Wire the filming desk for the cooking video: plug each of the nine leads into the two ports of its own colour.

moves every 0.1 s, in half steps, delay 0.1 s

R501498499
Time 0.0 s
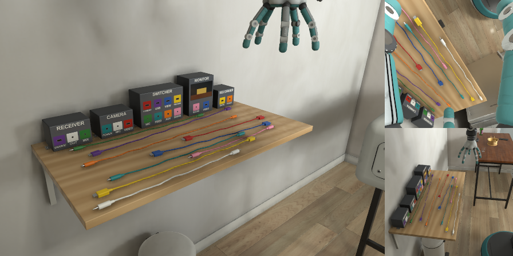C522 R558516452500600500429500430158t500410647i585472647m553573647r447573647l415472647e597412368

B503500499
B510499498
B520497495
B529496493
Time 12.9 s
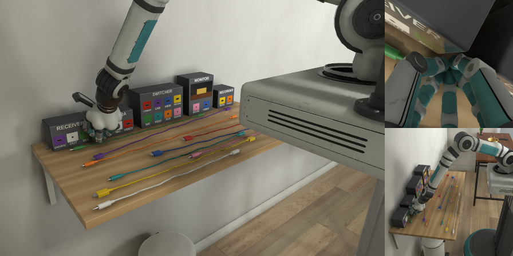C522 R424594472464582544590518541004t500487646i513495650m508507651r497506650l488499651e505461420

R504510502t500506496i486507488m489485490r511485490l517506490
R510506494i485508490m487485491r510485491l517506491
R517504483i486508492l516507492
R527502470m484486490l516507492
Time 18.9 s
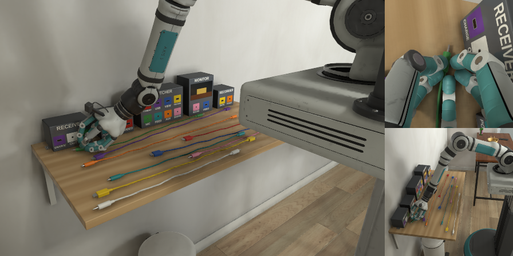C522 R418594458425565494512524596014t500485646i515495647m509512647r491513647l486495647e510465433

R501502499t500504500i495502500m497496500r503495500l505503500
R501502499t500505500i495502500m497495499r503494499l506503499
Rt500505500i495502500m496495500r503493500l507503501
R503500500t500506499i494502499m495494501r504492501l508504501
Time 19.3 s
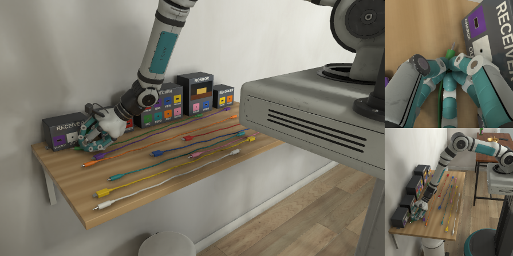C522 R418595458425565494512524596008t500488647i512496648m507509648r494511648l490495648e510466433

Rt500507499i492503501m494493500r505491500l509505499
Rt500508498i491503500m493491498r505490497l510505497
Rt500510498i489504498
Rt500511498r504491496
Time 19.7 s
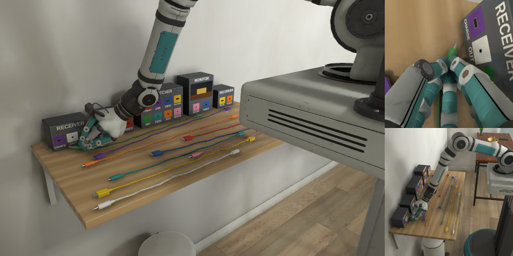C522 R418594458425565494512524596005t500489650i510496652m508508652r496508651l492496651e510466433

R503496500t500518491i478508488m484481488r511482489l521508489
R503488500t500532477i457514468m471463467r523466469l541514468
R501478499t500542460i443518440m463451439r533453441l556518440
R503470497t500544457i442519431m462450430r534451432l558518431
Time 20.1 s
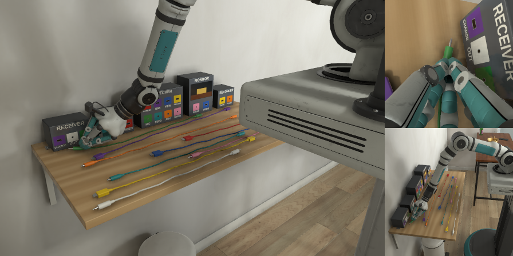C522 R418593458425566494512523596000t500492650i508497651m507506651r498506650l493498650e510465433

R504462499i442519431m462451430
R503462500r532452432l557517431
R503476500
R503490500t500542459
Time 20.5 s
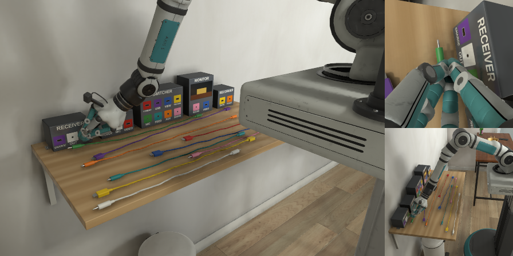C522 R418586458425565494512523596000t500493648i507497651m508506651r500505649l494499650e512460432

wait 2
Rt500520487i469511480m478474479r515475482l529508481
Rt500517488i474510483m481477482r514478484l525507483
Rt500515490i478510487m484480486r512482488l521506487
Rt500514490i480509488m485480486r512483488l520507487
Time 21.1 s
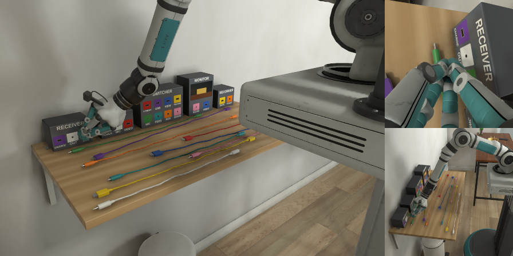C522 R418586458425565494512524596001t500492649i508497651m508507652r499506650l492498651e512459432

Ri480510488r513482487l520507487
Rt500511493i486508492m489484490r510487491l514505491
Rt500506496i493506496m493490494r507492494l507503495
R503498500500496500500t500503497i496506497m495491495r506494496l504502497
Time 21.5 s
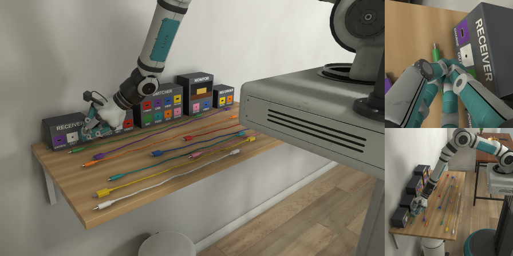C522 R418586458425565494512524596003t500491648i507498651m509508652r499506650l492498651e512459432

R504498502500492500500t500495498i505503499m500498497r501500499l496499499
R504498507500486500500t500487498i514500498m506505495r494509499l487496497
R505496509499480501500t500486498i516500496m507507494r493510497l485496496
R506498510499474501500t500490499r494509497l488496497
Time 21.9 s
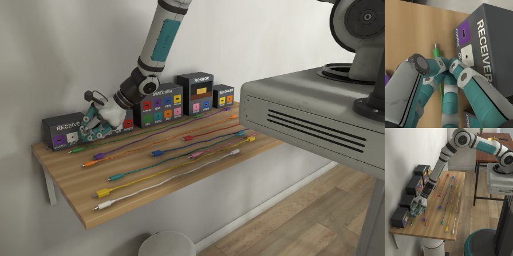C522 R418586458425566489506523597010t500485646i510498650m512511651r498508650l488497649e513460433

R505498512500470500500t500497500i509499499m504504498r495506498l494498499
R505496514500468500500i503498500m501503500
R502496514500468500500t500502501i500498500m502504502r497501500l501500501
R499498517500468500500m502506502l501500500
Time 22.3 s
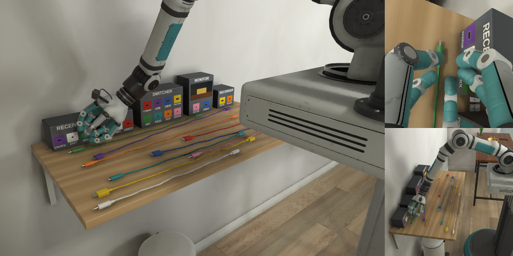C522 R420586460429565474486523596024t500476646i523497647m514511645r492516646l477494646e514464438

R497500518500466500500i499498499m502509503r498500500l502500500
R497500518499466499500t500501500i499499500m503512505
R496500520497470497500i499499500m505516506r498501500
R495502518496476498500i499499500m506519507
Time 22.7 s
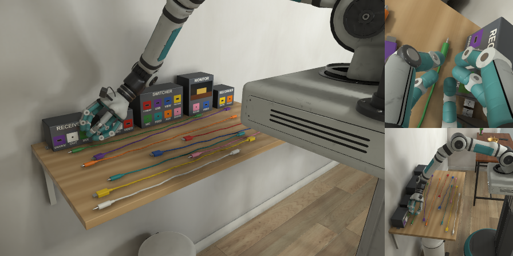C522 R421585462437565459464522591019t500478647i522495647m511504642r490516646l478494647e515471443

R492502515496484498500m506523508l501500500
R492502512497490497500i498500499m506527508
Rm506530509
Rm506532508
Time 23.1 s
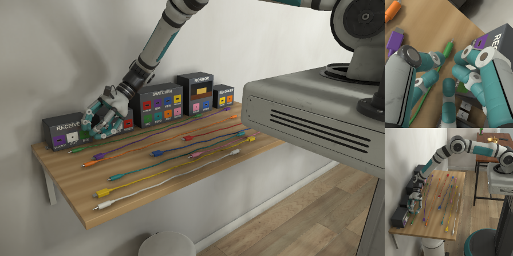C522 R422585463442566451452521585021t500478646i522494647m512503642r488516646l479494646e514475445

Rm506534508r500501500
Rt500501500i498501500m506535508
R490500509495502497500m505537508
R493496507495504497500t500500501m501535508
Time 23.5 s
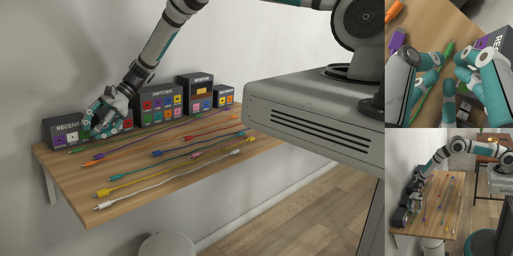C522 R422585462442566451452521585023t500478646i522494647m514506643r488517646l479494646e514475445

R496490504493508495500t500503500i496501499m496511504r502497500l503501500
R500486500493516493500t500505500i494502500m495502502r503496500l505501500
R506484498492526491500t500506500m495498500
R512482489492536488500t500505500i495501500m495497500r503496500l505501500
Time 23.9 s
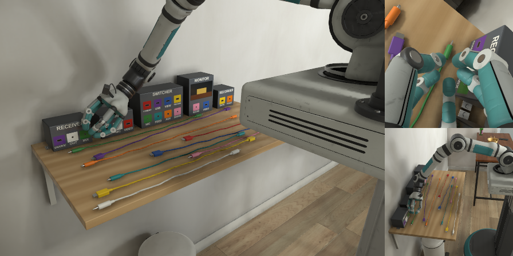C522 R422584462441566454458523588021t500481647i518495647m512513647r489516647l481494647e515471443

R515482484494540487500t500505500i494501499m495495499r503496500l505501500
R514484485497540487500t500506500i494501500m496495500r503496500l505501500
R509490489498540489500t500505500i494501500m496495500r503495500l505502500
R506494495499542487500t500506500i494502500m496494501r503495500l505502500
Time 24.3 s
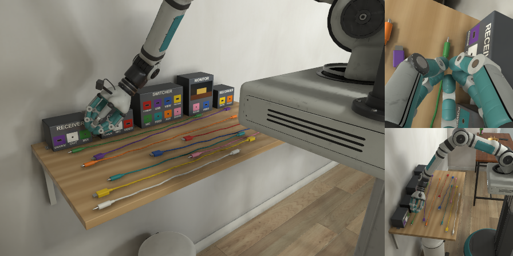C522 R424581460436570469486529595009t500488647i512496647m507510647r492511647l487496647e517459438

R506496495501542486500t500507499i492503501m495493500r504495499l506502499
R506496498502542487500m496494500r506493501l508502501
R503498497501542489500t500504498i491503499m496493498r506493500l509503501
R501500499501540489500t500508496i487504495m493489495r506492494l509503495
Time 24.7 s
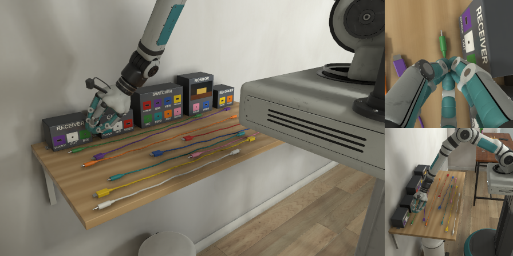C522 R425581460436576490519529594005t500490649i510497651m506509651r493509650l489497649e517452431

R500500500502540490500t500509496r506492492
R501502501503542489500t500509496r506492492l508503492
R500502503502534490500t500508496m493490495r505492494l508502494
R499500501503522495500t500507496i490503495r505493495l508502495
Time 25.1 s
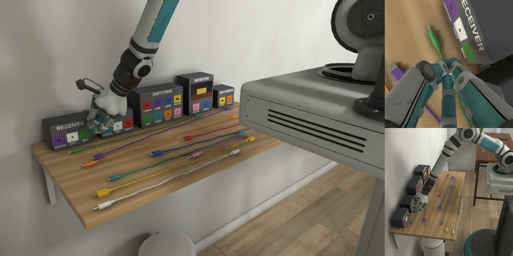C522 R425582460443581510549525583003t500491649i509498651m505508651r493509649l490497649e515449424

R501500501503514497500i490504495m493490495r505492495
R501498501503510497500m493490495
R500498503503510497500m493490494
R500500500503510497500l508503495
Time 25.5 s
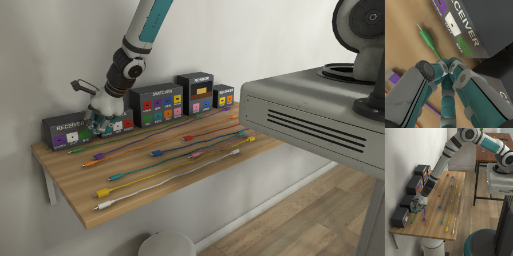C522 R424582461447583518561522577003t500491648i509497651m504508651r492508649l489497649e513449422

R503502497502510496500t500506496m493491494r505492494
R506502498500510497500i490504495l508503495
R503500500501510499500m495493496l508503495
R498500504503516500500r506492495l507503495
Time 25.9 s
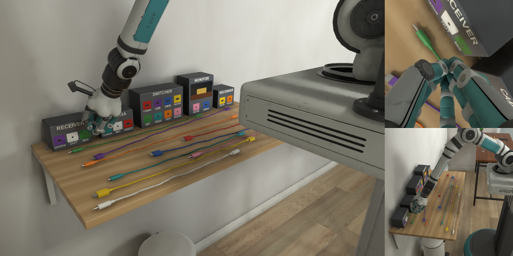C522 R424583461451584523567519572001t500491648i510497652m501504649r490508649l489496648e512449420

R495506507503526503500i490504495
R492512509504536504500m497494497r506492495
R491516514505540503500i491504496r505492495l507503496
R488516516505536503500i491504494
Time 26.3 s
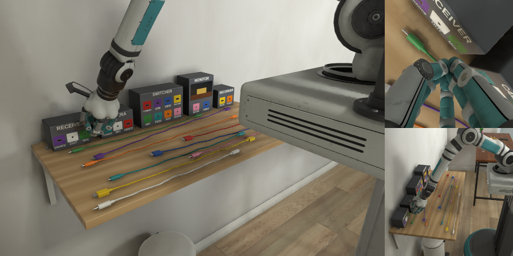C522 R423584463456584532578518559001t500491648i510498652m501504649r490508649l488496648e509452418

R489516518504526502500i491504494m497494497
R491514514503516503500i492504494l506503496
R495508510501508501500i492504495
R498504507r504493495
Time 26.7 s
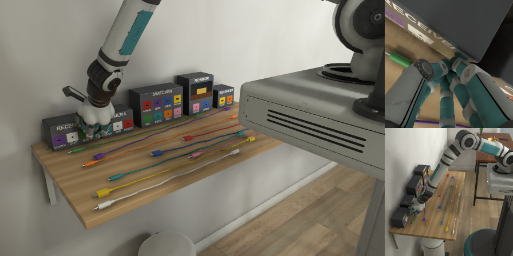C522 R420588467462582543589518543001t500491648i511498651m501504649r490508649l488496648e505458417

Rm497494497
Ri493503496l506503496
Ri494503496m497494496
Rm497494496r504492495
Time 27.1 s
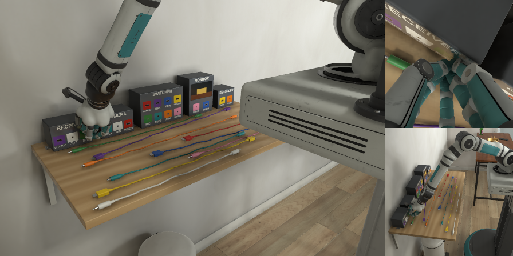C522 R420589467463582544589518542002t500492647i510499650m500504649r489509648l488497648e504459417

R501504504l505503496
R501510504i495502496m496493496
R501518504t500505497i496502497m496493496
R501524504l505503497
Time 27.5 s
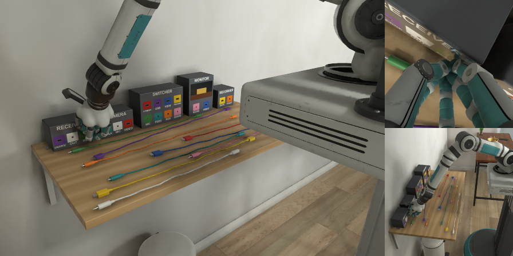C522 R420590467463582544589518542002t500492647i509500649m499505649r488509648l488497647e504460417

R500524506t500504497r504492495
R500518506
R503510503m496493495
R506504500t500506497i492502496m495491495r507490495l508503496
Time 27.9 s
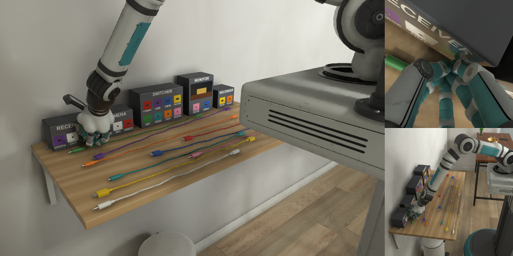C522 R419594467463582544589518542003t500492646i509500649m499505649r487509648l488497647e503463417

R513502491t500511495i485504492m492486492r511486491l514505492
R523502477t500513493i481505490m490484490r513484489l517506490
R532502466t500512493i480505490m491485490r513485489l516506491
R535500461t500512493r513486490
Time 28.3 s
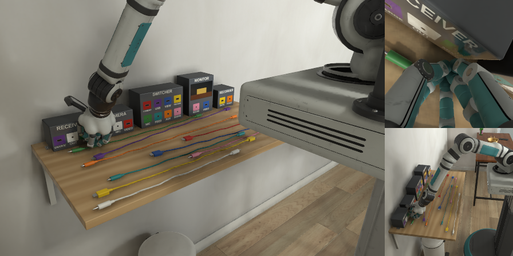C522 R421595465463582544589518542000t500493647i510500650m500504649r489508648l489496646e503462416

R535500461t500512494i480505490
R533502465m492485491l516506491
R527498473r513486490
R515494484i479504489l516506491
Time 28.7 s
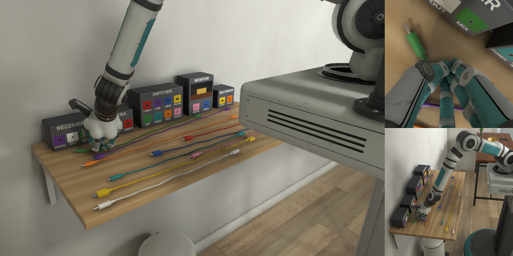C522 R427595458463582544589518542000t500493647i510500651m500504649r490508648l490496647e504458413

R507484493m492485491r514486489
R506468498r514486489
R510456494t500510494i481504490m494487492r513487490l515505491
R520452480t500501497i491500495m501496497r508495494l506502495
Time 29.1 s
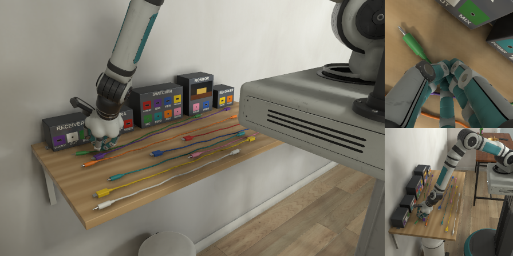C522 R429591456463582544589518542000t500493648i509500651m500504649r490508649l490497648e506454412

R527454470t500491499i505496496m511510501r501504497l495498498
R524462473t500487499i514493498m513513498r497509498l490497499
R518474481i510495496
hold
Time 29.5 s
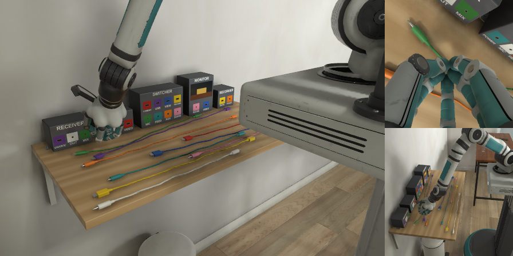C522 R433582451463582544589518542010t500486646i514496649m505508648r490512647l486495646e511445408

R504496499i502499498
Rr500501500l499500500
hold
Rr501500500
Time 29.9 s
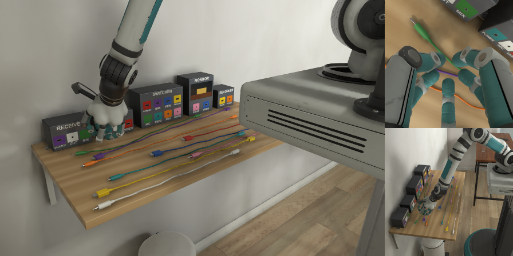C522 R434581450463582543589518542026t500479647i520493646m513517647r487517647l480493646e511444407

R503496500500496500500
R503494503499490499500
R501494504495484497500
R501494507493476495500
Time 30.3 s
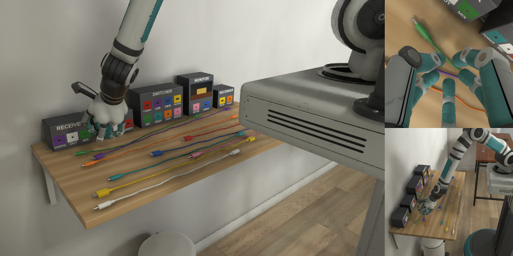C522 R434580450462583541587518546026t500479647i520493646m513517647r488517647l480494646e512443408

R499496508492468497500
R498498510490464498500
R499500508490466498500
R501500507489468499500
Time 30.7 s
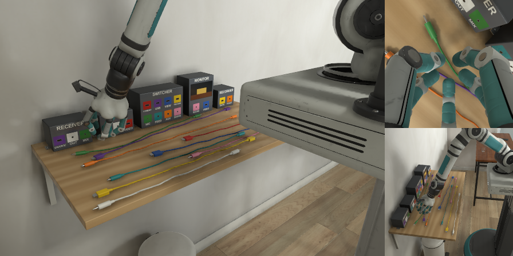C522 R433580452456586526574519564026t500479647i520493646m513517647r488517647l480494646e515442413

R500500506491468502500
R499502508497464505500
R499504508501462507500
R498504510499458508500
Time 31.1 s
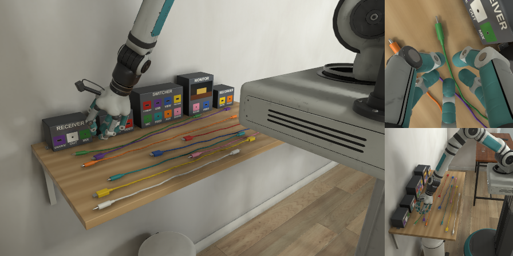C522 R432581452451586510556523580026t500479647i520493646m513517647r488517647l480494646e516443419

R498504510499458511500
R498504510499460514500
R498506510499460517500
R498506510500460518500
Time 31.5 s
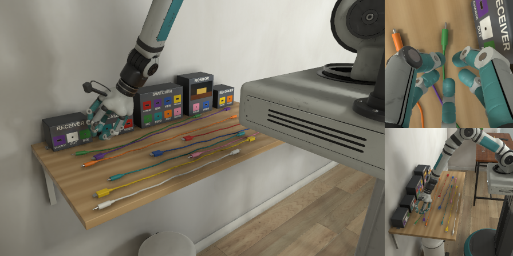C522 R430582454443582493527527593026t500479647i520493646m513517647r488517647l480494646e517447426

R499508508503462521500
R498508507503464524500
R495510507503468524500
R497510505504474520500
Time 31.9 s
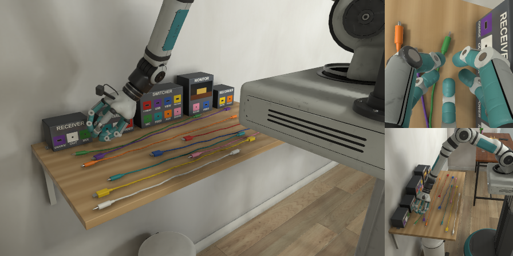C522 R429584455434572477496527596026t500479647i520493646m513517647r488517647l480494646e517454434

R500508503503482516500
R501504501502488511500
R501502501
hold
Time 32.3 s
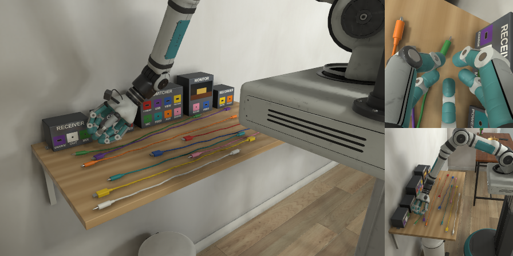C522 R428586456431565470481524595026t500479647i520493646m513517647r488517647l480494646e517460439

R501498499500500500500
hold
R503498500
R499500499
R489504491
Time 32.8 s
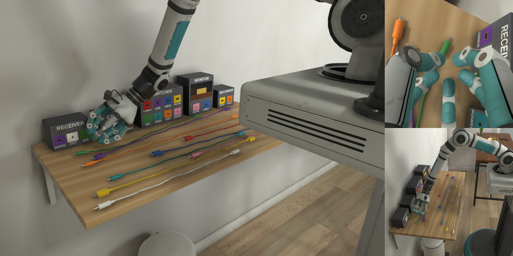C522 R428586456431565470481524595026t500479647i520493646m513517647r488517647l480494646e517460439

R480510483
R472514477
R473516479
R484518488
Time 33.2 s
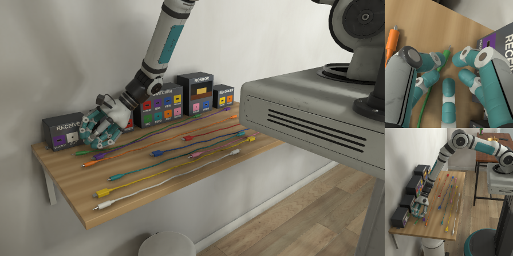C522 R423589452431566470481524595026t500479647i520493646m513517647r488517647l480494646e514463437

R495516497
R501512499
R501508499t500503500i498501500m497497499r502497500l502501500
R503508497t500505500i496501501m496495500r503496500l503501501
